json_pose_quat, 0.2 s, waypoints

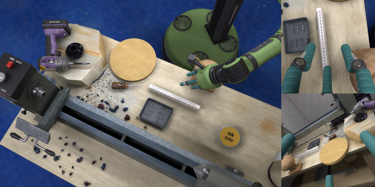R 455 -24 1123, 63 78 -7, 78 -63 -1, 102. L 407 530 1023, 44 -32 -84, -46 -88 9, 46. Camera 637 826 1991, -4 -31 -95, -95 32 -6
{"right": {"position": [0.455, -0.024, 1.123], "rotation": [0.298, -0.662, -0.312, -0.613], "gripper": 0.102}, "left": {"position": [0.407, 0.530, 1.023], "rotation": [0.111, 0.933, -0.218, 0.264], "gripper": 0.046}}

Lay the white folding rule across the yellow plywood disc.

{"left": {"position": [0.434, 0.536, 1.003], "rotation": [0.104, 0.910, -0.317, 0.247]}}
